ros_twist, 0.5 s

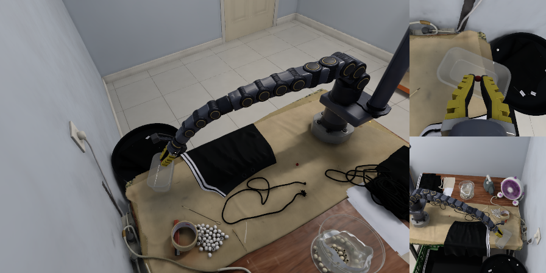R 715 -145 100, 66 -13 -74, -19 -98 0, 5. Camera 740 438 802, -22 -64 -74, -89 43 -11

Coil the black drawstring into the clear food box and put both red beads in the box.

twist: {linear: {x: 0.007, y: -0.015, z: -0.032}, angular: {x: 0.09, y: -0.16, z: -0.16}}
gripper: {position: 0.000}
